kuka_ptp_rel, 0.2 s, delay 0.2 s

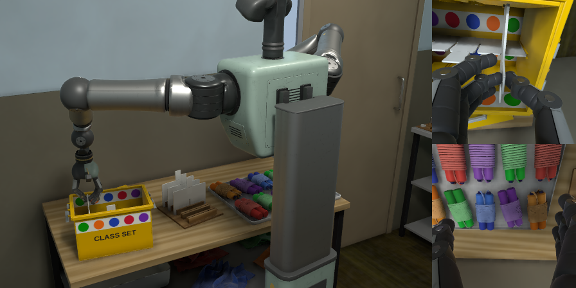R joints 119 52 -142 115 -58 5 56, 460 -331 276, 0 0 -100, 0 100 0, 126, tips 0 -75 145, 23 74 147, 0 74 147, -23 74 147. L joints 96 58 -125 86 -60 3 13, 526 449 204, 3 2 -100, 27 96 3, 0, tips 0 7 145, 23 -18 146, 0 -7 143, -23 -18 146. Torso joints 928. Base. Camera -979 905 963, 78 -53 -35, -56 -83 -1

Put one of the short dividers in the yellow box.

R: PTP_REL {A1 0.03, A2 0.04, A3 -0.01, A4 0.05, A5 -0.01, A6 -0.03, A7 0.00}
L: PTP_REL {A1 -0.80, A2 -0.20, A3 -0.02, A4 -0.34, A5 0.72, A6 -0.19, A7 -0.03}
